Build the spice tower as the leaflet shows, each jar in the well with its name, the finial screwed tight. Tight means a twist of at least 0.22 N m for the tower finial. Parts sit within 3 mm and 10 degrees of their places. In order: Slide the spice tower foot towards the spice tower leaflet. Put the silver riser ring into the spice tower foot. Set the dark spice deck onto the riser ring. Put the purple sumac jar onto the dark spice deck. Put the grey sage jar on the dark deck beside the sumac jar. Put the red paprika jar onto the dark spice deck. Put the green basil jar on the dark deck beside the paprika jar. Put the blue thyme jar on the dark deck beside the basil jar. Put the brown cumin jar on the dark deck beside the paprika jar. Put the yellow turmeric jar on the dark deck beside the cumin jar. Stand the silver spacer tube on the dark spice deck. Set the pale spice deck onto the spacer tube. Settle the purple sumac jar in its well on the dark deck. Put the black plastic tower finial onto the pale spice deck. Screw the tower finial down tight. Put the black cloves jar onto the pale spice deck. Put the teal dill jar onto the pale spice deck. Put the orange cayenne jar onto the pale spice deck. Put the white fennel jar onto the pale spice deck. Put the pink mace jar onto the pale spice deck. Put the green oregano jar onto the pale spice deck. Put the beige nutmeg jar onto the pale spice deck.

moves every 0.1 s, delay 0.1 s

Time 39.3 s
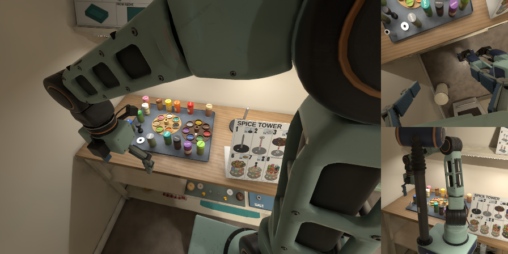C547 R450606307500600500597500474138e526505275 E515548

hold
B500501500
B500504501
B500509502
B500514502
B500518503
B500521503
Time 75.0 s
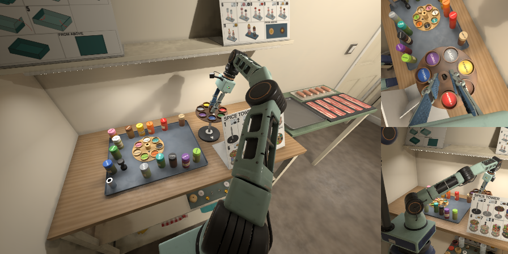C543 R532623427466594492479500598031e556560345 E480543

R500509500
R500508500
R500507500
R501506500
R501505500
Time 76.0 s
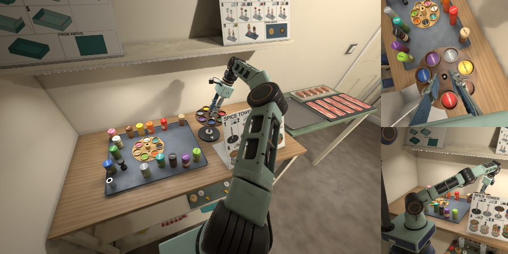C543 R532630427466594492479500598031e558562345 E480543

R500528500500499500500
R499533500
R499534500
R499534500
R499533500e505516502
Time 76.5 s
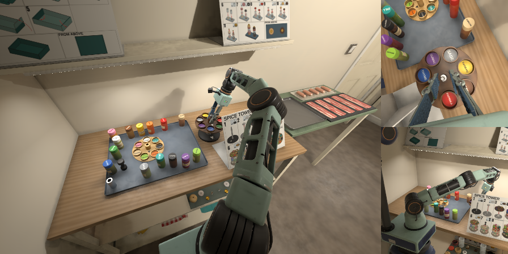C543 R532645427466594492478500598031e559567346 E480543

R499532500e505518502
R499525500
R499518500
R499512500
R499508500
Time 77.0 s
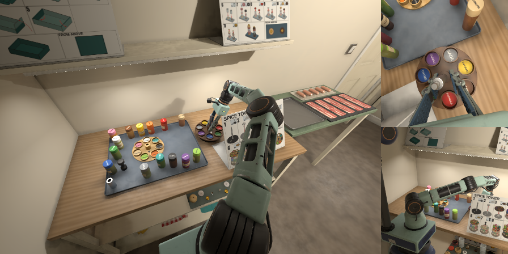C543 R532661427467594492478500598031e561575347 E480543

R499504500
hold
hold
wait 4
R499501500500501500500
hold
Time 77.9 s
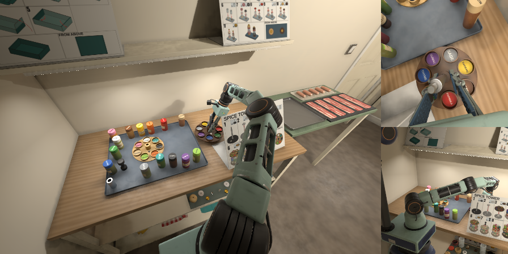C543 R532663427467594492478500598031e561576348 E480543

R499501500500501500500
hold
hold
R500500500
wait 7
R500500500500500500523
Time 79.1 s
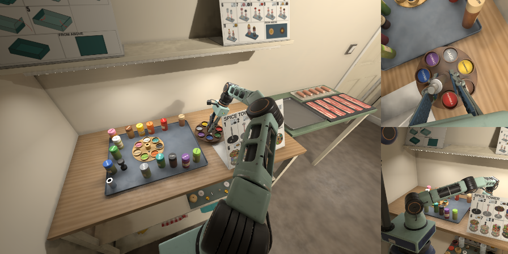C543 R532663427467594493480500598031e561576347 E480543

hold
hold
hold
hold
hold
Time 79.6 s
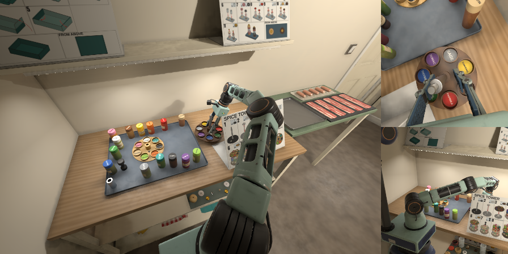C543 R532663427467594493480500598054e561576347 E480543

R500498500
R500489500
R499477500
R500462500500500499500
R500452500500500498500
R500446500501500496500
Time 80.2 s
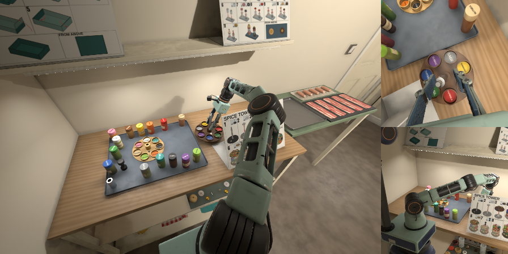C543 R532653427467594493480500598054e561570346 E480543

R499448499501501495500
R496454495500501496500
R493463489500500496500
R487476478501500496500e504468481
R480487468501500495500e507465474
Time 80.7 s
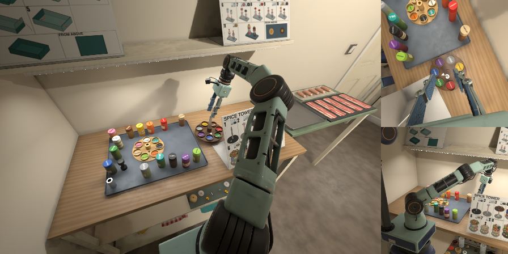C543 R530627425475597495481500598054e557553341 E480543

R476497460501500494500
R473505456500500494500
R472512454500500494500
R472515455500500495500
R473517455500501495500
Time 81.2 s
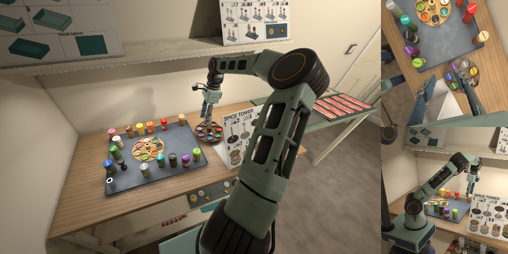C543 R517627403486599498481500598054e557533326 E480543

R474518456501501494500
R473519456501500494500
R473518457500500495500
R474519458500500496500e483489494
R477519463500500497500e485493497
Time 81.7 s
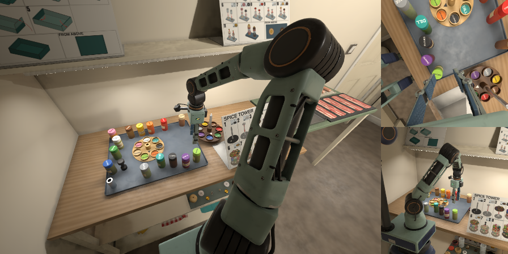C543 R502637379497600500482500598054e546521317 E480543

R482518470
R486516478
R492512488
R498509496
R500505500
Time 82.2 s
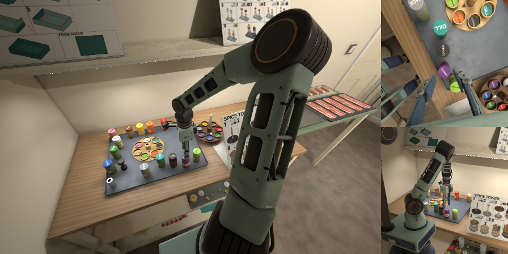C543 R493646365500600500482500598054e540519317 E480543

R500502501
hold
R500500500
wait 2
R500508500
R500516500
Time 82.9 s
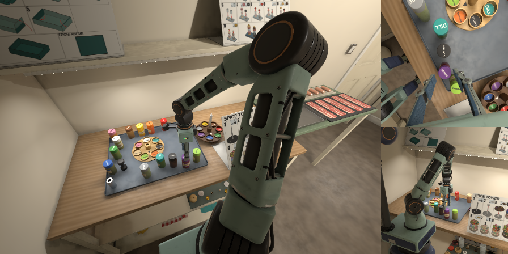C543 R493648364500600500482500598054e540520318 E480543

R500519500
R500517500
R500513500
R500508500
hold
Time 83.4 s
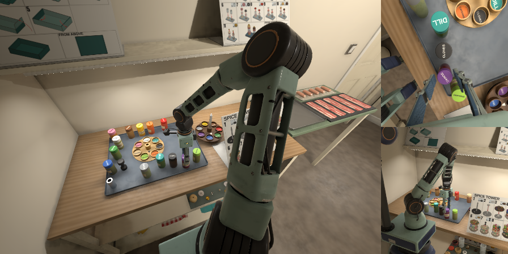C543 R493656364500600500482500598054e539524324 E480543

R500501499
hold
R500500500
R500500500500500499479
hold
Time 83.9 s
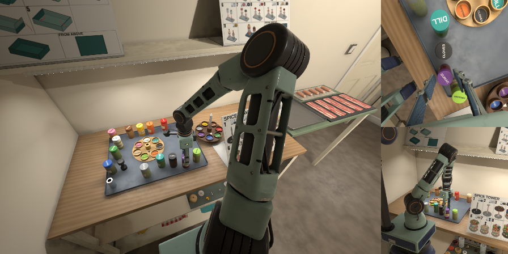C543 R493657364500600500482500598054e539524324 E480543

R500500500500500500500
hold
hold
hold
R500498500
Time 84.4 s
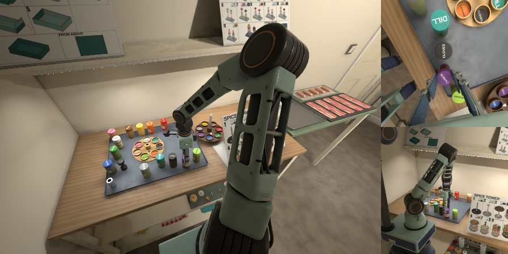C543 R493657364500600500482500598042e538524324 E480543

R500489501
R500478502
R501464504
R503455506
R505454511e508488479
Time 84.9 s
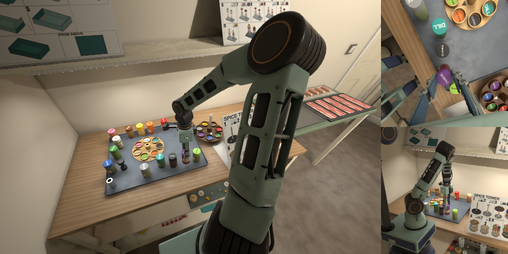C543 R493645366500600500482500598042e539520318 E480543

R507458517
R511466524
R513474530
R515485535
R517495538
